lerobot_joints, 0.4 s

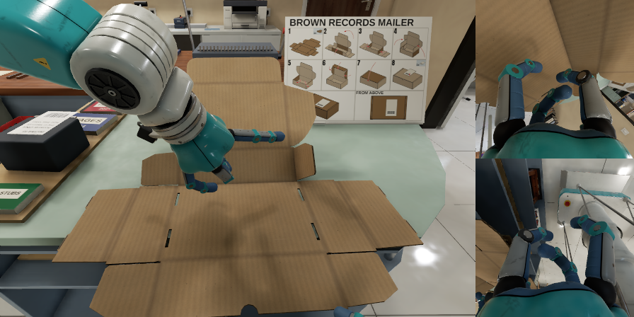R joints 30 51 -80 139 -152 81 135, 206 -176 740, 12 15 -98, -74 67 1, 0, tips 0 -12 120, 39 0 123, 0 -17 87, -95 0 110. L joints 75 36 -92 106 -132 50 124, 443 22 818, 34 -37 -87, 90 41 17, 0, tips 0 12 119, 34 0 123, 0 17 87, -98 0 107. Torso joints 440. Base. Head 1 35. Camera 165 2 1048, 81 2 -58, 3 -100 0
{"right_j1.pos": 30.5, "right_j2.pos": 51.4, "right_j3.pos": -80.4, "right_j4.pos": 139.1, "right_j5.pos": -152.4, "right_j6.pos": 81.1, "right_j7.pos": 134.8, "right_grip.pos": 0, "right_thumb_x.pos": 0.0, "right_thumb_y.pos": -12.2, "right_thumb_z.pos": 119.5, "right_index_x.pos": 39.4, "right_index_y.pos": 0.0, "right_index_z.pos": 123.4, "right_middle_x.pos": 0.0, "right_middle_y.pos": -16.7, "right_middle_z.pos": 86.9, "right_ring_x.pos": -94.9, "right_ring_y.pos": 0.0, "right_ring_z.pos": 109.8, "left_j1.pos": 74.7, "left_j2.pos": 35.6, "left_j3.pos": -91.7, "left_j4.pos": 106.4, "left_j5.pos": -132.4, "left_j6.pos": 49.9, "left_j7.pos": 124.2, "left_grip.pos": 0, "left_thumb_x.pos": 0.0, "left_thumb_y.pos": 12.4, "left_thumb_z.pos": 119.4, "left_index_x.pos": 33.5, "left_index_y.pos": 0.0, "left_index_z.pos": 122.7, "left_middle_x.pos": 0.0, "left_middle_y.pos": 16.8, "left_middle_z.pos": 87.2, "left_ring_x.pos": -97.7, "left_ring_y.pos": 0.0, "left_ring_z.pos": 107.1, "t1.pos": 439.5, "forward.pos": 0.0, "left.pos": 0.0, "turn_left.pos": 0.0, "pan.pos": 1.4, "tilt.pos": 35.5}

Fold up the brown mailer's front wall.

{"right_j1.pos": 26.7, "right_j2.pos": 44.7, "right_j3.pos": -83.9, "right_j4.pos": 129.0, "right_j5.pos": -161.3, "right_j6.pos": 74.6, "right_j7.pos": 134.2, "right_grip.pos": 0, "right_thumb_x.pos": 0.0, "right_thumb_y.pos": -13.2, "right_thumb_z.pos": 120.4, "right_index_x.pos": 39.2, "right_index_y.pos": 0.0, "right_index_z.pos": 123.0, "right_middle_x.pos": 0.0, "right_middle_y.pos": -16.4, "right_middle_z.pos": 86.8, "right_ring_x.pos": -96.7, "right_ring_y.pos": 0.0, "right_ring_z.pos": 107.1, "left_j1.pos": 69.1, "left_j2.pos": 36.0, "left_j3.pos": -93.5, "left_j4.pos": 97.9, "left_j5.pos": -128.9, "left_j6.pos": 33.2, "left_j7.pos": 115.6, "left_grip.pos": 0, "left_thumb_x.pos": 0.0, "left_thumb_y.pos": 13.1, "left_thumb_z.pos": 120.2, "left_index_x.pos": 34.6, "left_index_y.pos": 0.0, "left_index_z.pos": 122.9, "left_middle_x.pos": 0.0, "left_middle_y.pos": 16.5, "left_middle_z.pos": 87.8, "left_ring_x.pos": -97.9, "left_ring_y.pos": 0.0, "left_ring_z.pos": 105.9, "t1.pos": 439.6, "forward.pos": 0.0, "left.pos": 0.0, "turn_left.pos": 0.0, "pan.pos": 1.4, "tilt.pos": 35.5}
